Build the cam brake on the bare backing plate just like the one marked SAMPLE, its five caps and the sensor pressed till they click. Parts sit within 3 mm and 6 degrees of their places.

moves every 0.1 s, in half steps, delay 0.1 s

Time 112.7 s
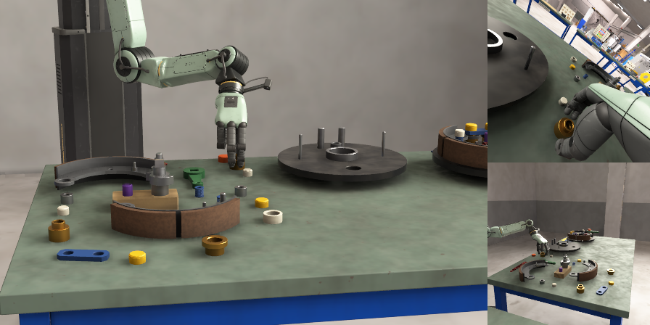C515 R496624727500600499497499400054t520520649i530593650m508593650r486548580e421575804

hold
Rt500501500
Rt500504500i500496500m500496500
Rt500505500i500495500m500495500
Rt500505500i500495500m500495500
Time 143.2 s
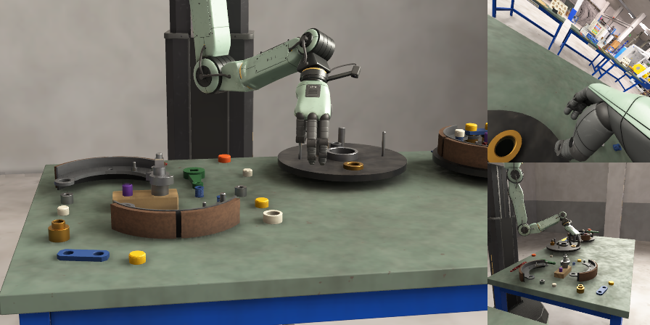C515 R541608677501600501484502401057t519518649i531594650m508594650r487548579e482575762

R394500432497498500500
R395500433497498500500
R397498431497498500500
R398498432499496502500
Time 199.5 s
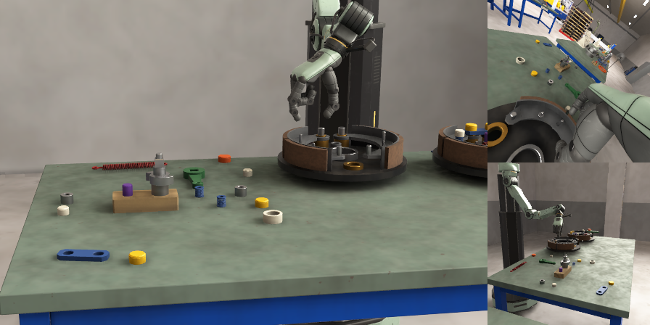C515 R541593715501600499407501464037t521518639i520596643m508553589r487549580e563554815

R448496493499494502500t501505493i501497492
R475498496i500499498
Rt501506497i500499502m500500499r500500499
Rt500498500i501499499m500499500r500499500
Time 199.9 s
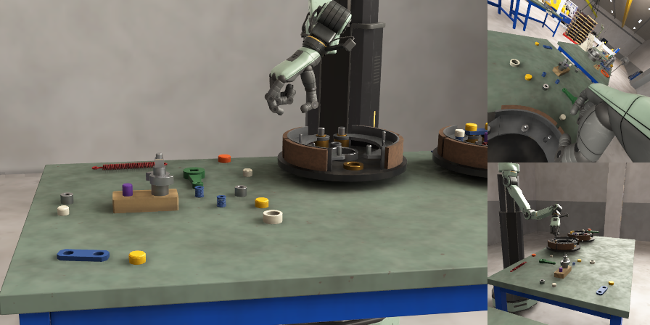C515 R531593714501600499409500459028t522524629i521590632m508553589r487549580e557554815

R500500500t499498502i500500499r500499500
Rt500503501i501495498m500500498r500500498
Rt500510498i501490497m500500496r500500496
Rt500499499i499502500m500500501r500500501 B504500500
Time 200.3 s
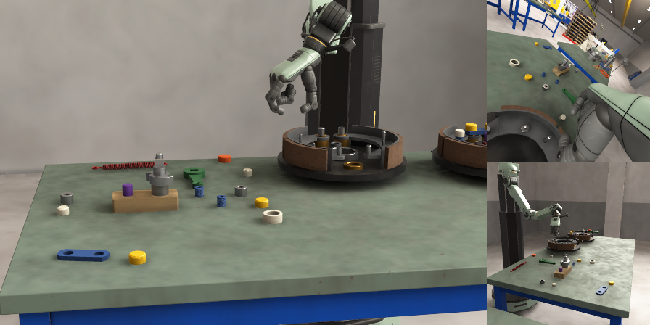C515 R531593714500600499408500460024t522526630i522586631m508552588r487548578e557554815

Rt500496499i499504500 B510500500
Rt500495500 B516500500
B522500500
B529500500
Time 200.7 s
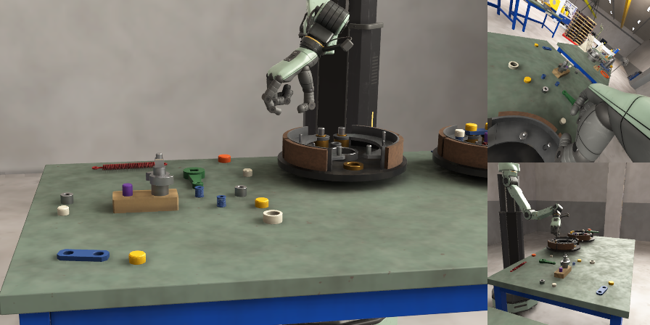C515 R528593710500600498408499460026t522525629i522588630m508552590r487548580e555554812

B534500500
B540500500
B544500500
B549500500
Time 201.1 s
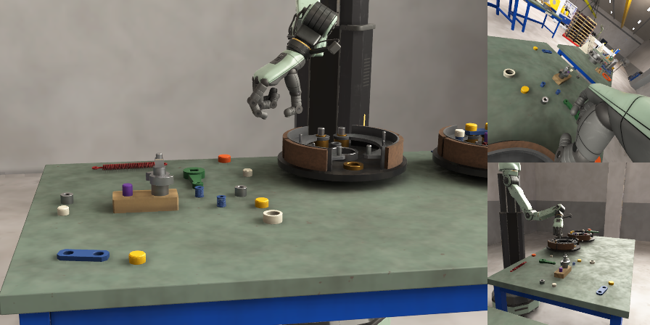C515 R518593697500600498408499460026t522525629i522588630m508552590r487548580e546554800

B553500500
B556500500
B559500500
B561500499
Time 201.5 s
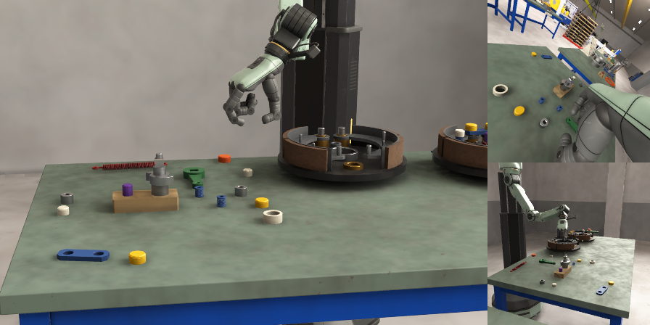C515 R504593677500600499408500460026t522525629i522588630m508552590r487548580e533554781

B562500499
B563500500
B564500500
B563500500
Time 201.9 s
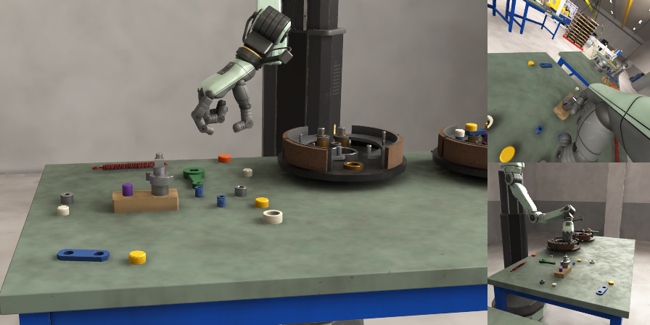C515 R488593655500600499408500460026t522525629i522588630m508552590r487548580e516554759

B562500499
B560500499
B558500500
B555500500
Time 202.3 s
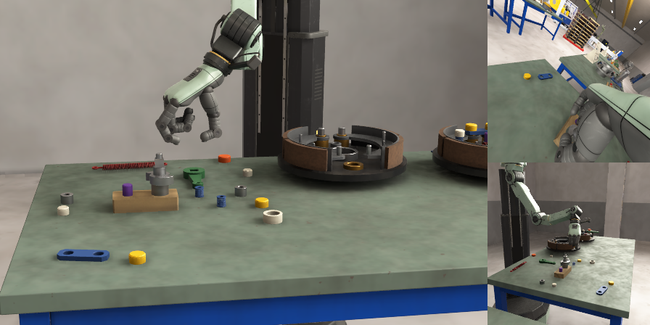C515 R472593632500600499408500460026t522525629i522588630m508552590r487548580e500554736

B551500500
B547500500
B542500500
B537500499
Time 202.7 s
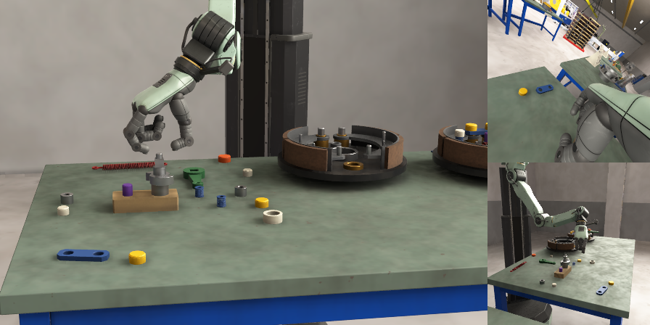C515 R459593614500600499408500460026t522525629i522588630m508552590r487548580e487554717

B532500500
B526500500
B519500500
B513500500
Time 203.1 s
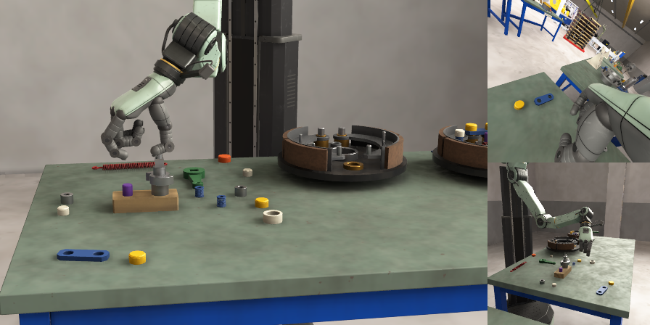C515 R451593604500600499408500460026t522525629i522588630m508552590r487548580e478554706

B507500500
B503500502
B502500509
B503500520
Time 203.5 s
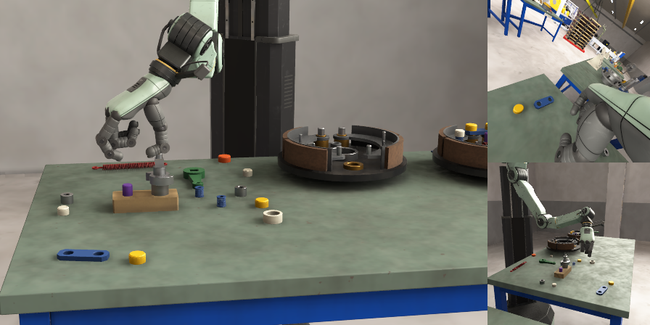C515 R450593601500600499409500460026t522525629i522588630m508552590r487548580e476554703

R501500498 B505500530
R504500498 B507500539
B508500547
B509500553
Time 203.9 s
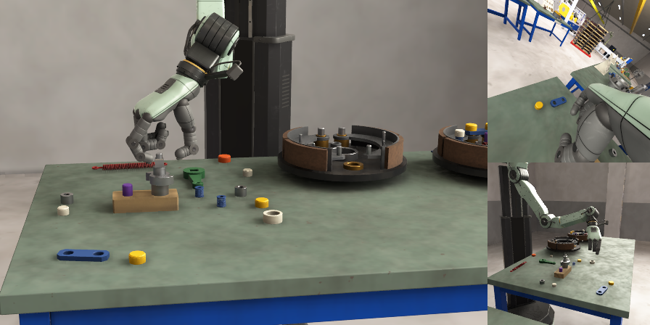C515 R467593596501600499413500451026t522525629i522588630m508552590r487548580e482554700

R502500501 B510501558
B511501561
R501502498500498500500 B512501562
B512501562
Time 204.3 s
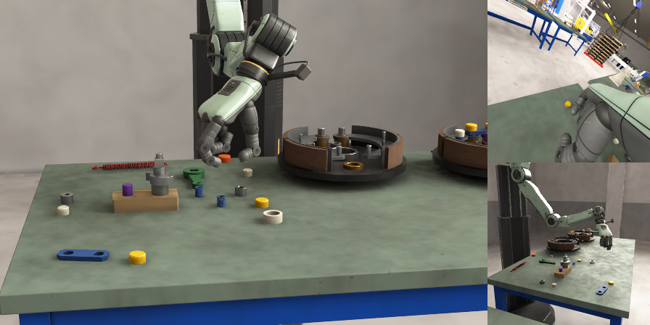C515 R499593592501600499424500436026t522525629i522588630m508552590r487548580e494554696

R500500500 B511501560
B510501556
B509501550
R499498502 B508500544
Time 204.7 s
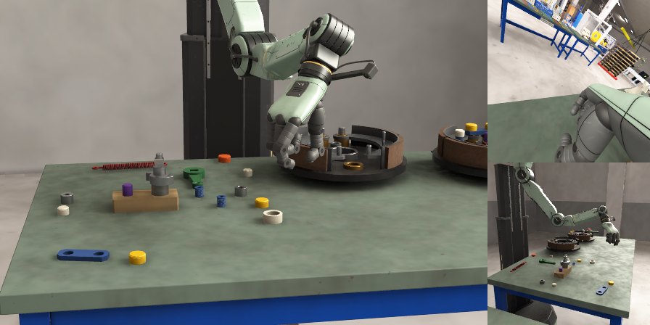C515 R531593593501600499437500422026t522525629i522588630m508552590r487548580e507554695

R497500500 B506500535
B504500527
R497500500 B503500517
R496498499500502500500
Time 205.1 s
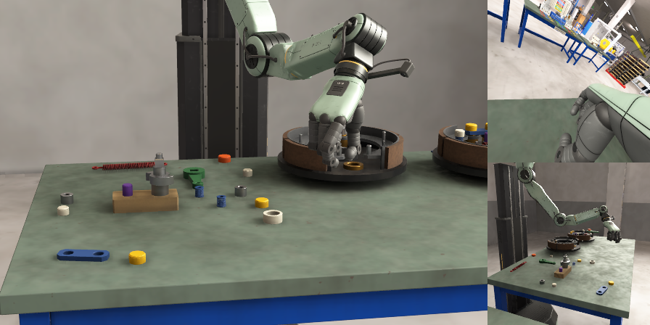C515 R548593596501600499445500417026t522525629i522588630m508552590r487548580e516554695

hold
R498500499500500500500
hold
hold
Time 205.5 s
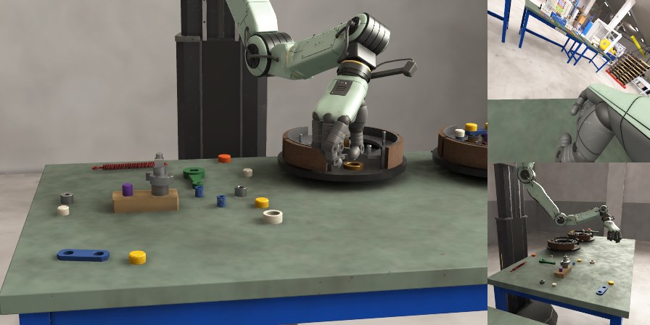C515 R549593596501600499445499417026t522525629i522588630m508552590r487548580e516554695

R480504497500498500500
R454510490500494500500
R427518484500490500500
R406522478500488500500
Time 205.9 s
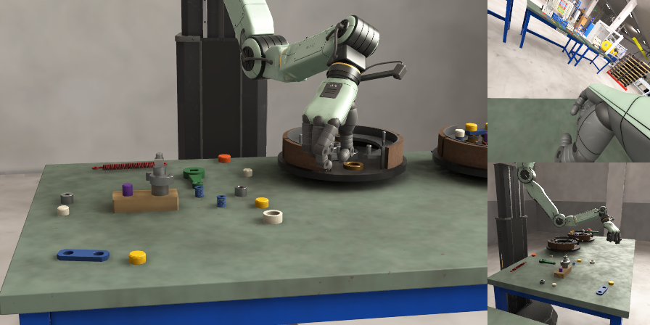C515 R542595594500600499448499415026t522525629i522588630m508552590r487548580e513555696

R390526476500488500500
R385526475497486500500
R383526476497484500500
R383528476499486502500
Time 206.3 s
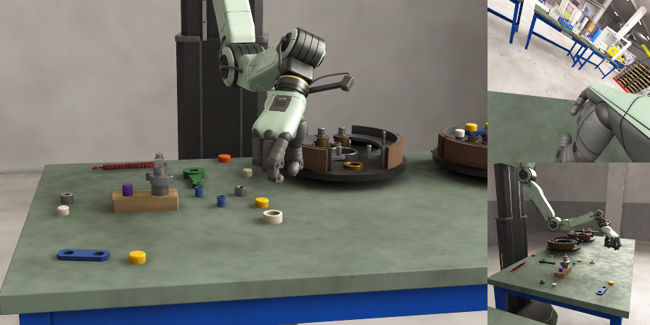C515 R518600589500600499457499410026t522525629i522588630m508552590r487548580e501561699

R383528476499486502500
R383528476499486502500
R381526475497486500500
R383526476497486500500
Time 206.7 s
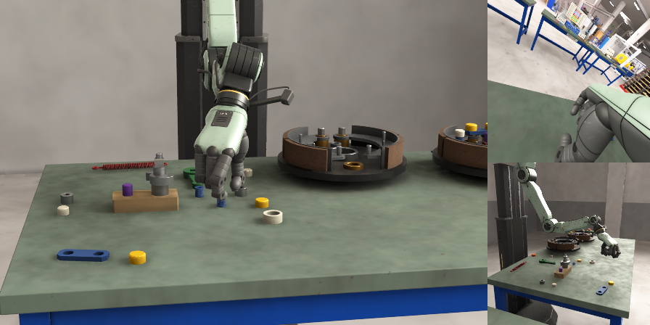C515 R491606584500600499468499405026t522525629i522588630m508552590r487548580e489563700

R383528476499486502500
R384528474499486502500
R382526473497486500500
R381526475497486500500
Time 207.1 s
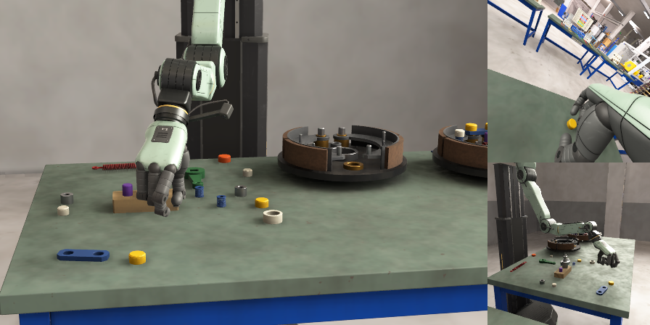C515 R465613579499600498479498402026t522525629i522588630m508552590r487548580e478562697

R383526476497486500500
R387526477500486500500
R401526478500488500500
R419526481497490500500
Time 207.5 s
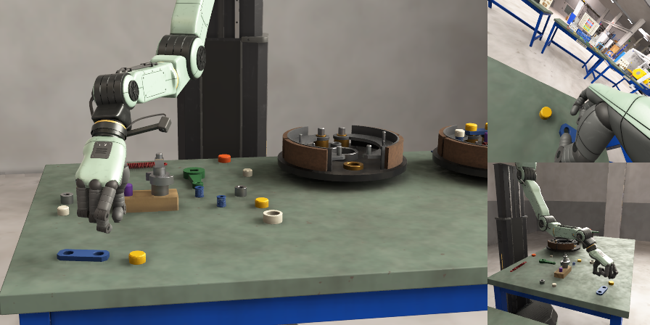C515 R439619574500600498490498401026t522525629i522588630m508552590r487548580e465555689

R448528488497494500500
R475524493499496502500
R491514498
hold
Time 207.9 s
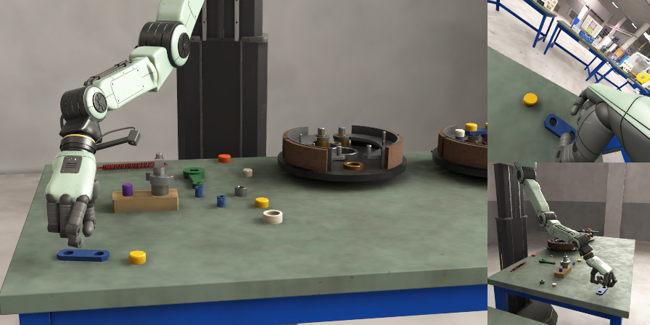C515 R429624572500600497494497400026t522525629i522588630m508552590r487548580e456547682

hold
R503500500
hold
hold
R503500500
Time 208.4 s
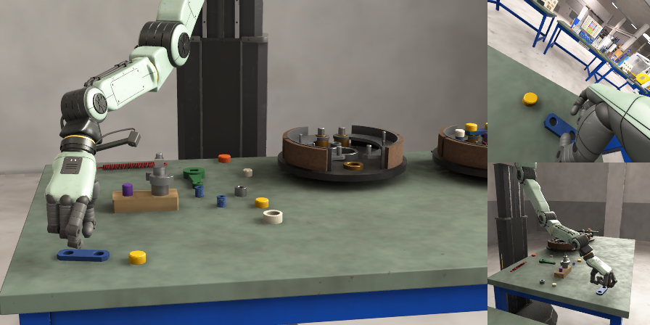C515 R429624572500600497494497400026t522525629i522588630m508552590r487548580e456547682

R504500498
hold
hold
hold
R499512502
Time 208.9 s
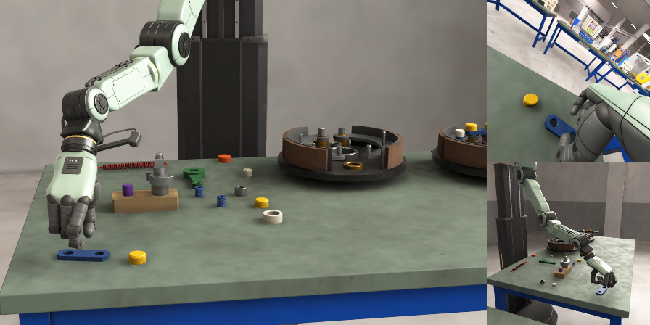C515 R429624572500600497494497400026t522525629i522588630m508552590r487548580e456546682

R498524503
R499528502
R500526500498500499500
R500520500
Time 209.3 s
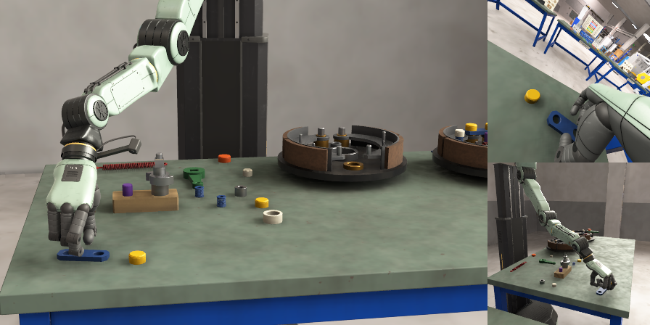C515 R429629572500600497494497400026t522525629i522588630m508552590r487548580e456545680

R499514502
hold
R500502500
hold
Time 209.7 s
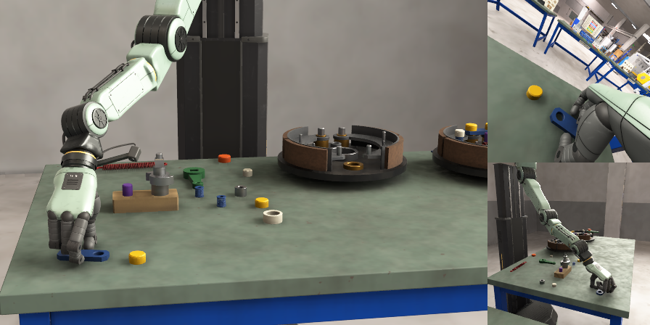C515 R429632572500600496494496400026t522525628i522588630m508552590r487548580e455543679

hold
Rt500503500i500496500
Rt501505500i501495500
Ri501495500
Ri500495500
